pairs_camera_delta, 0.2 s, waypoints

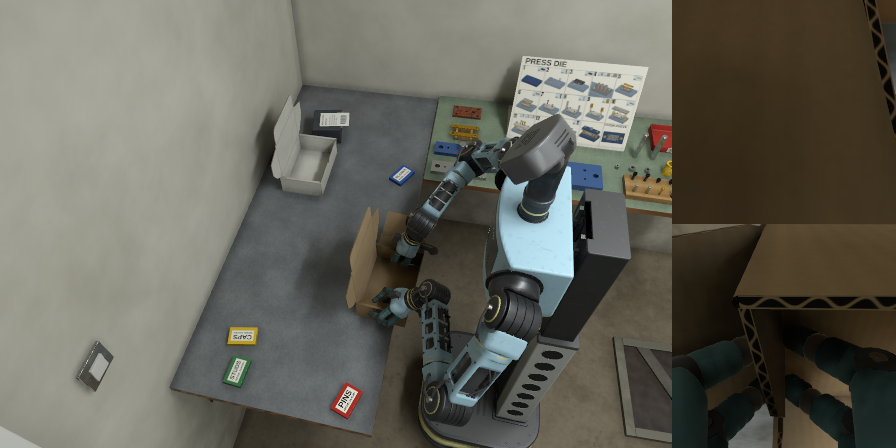R 204 114 1710, -21 52 83, -29 77 -56, 0, tips 17 -10 127, 19 6 128, -19 4 128, -19 -10 131. L 129 255 1583, -62 30 72, -28 78 -56, 53, tips 19 30 131, 19 -39 131, -19 -19 131, -19 26 131. Base. Camera 1462, -6 -61 -79

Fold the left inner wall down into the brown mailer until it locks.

R: position x=+0 y=+0 z=+0 thumb thumb_x=+0 thumb_y=+3 thumb_z=-1 index index_x=+0 index_y=-5 index_z=-2 middle middle_x=+0 middle_y=-15 middle_z=-9 ring ring_x=+0 ring_y=+15 ring_z=-7 | L: position x=-3 y=+4 z=-1 rotation rx=-0.1 ry=-0.8 rz=+0.7 grip=-16 thumb thumb_x=+0 thumb_y=-6 thumb_z=-1 index index_x=+0 index_y=+10 index_z=+0 middle middle_x=+0 middle_y=+7 middle_z=-2 ring ring_x=+0 ring_y=-10 ring_z=-2 | base forward=+0 left=+0 turn_left=+0.0
